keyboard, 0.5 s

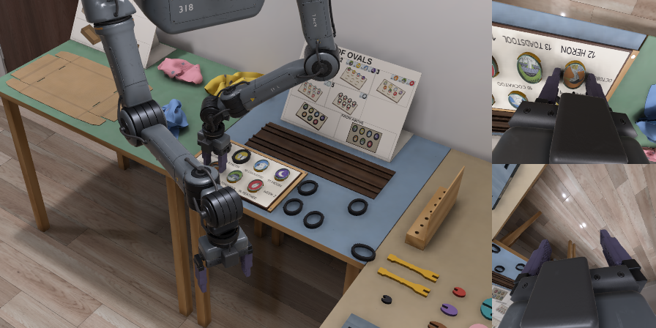R -49 1114 972, 0 100 0, -90 0 -43, 94. L -100 1333 1629, 0 100 0, -81 0 58, 50. Base. Camera 1361, 0 63 77, 100 0 0

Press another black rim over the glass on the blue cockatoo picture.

L> d1 r13 s1 z12
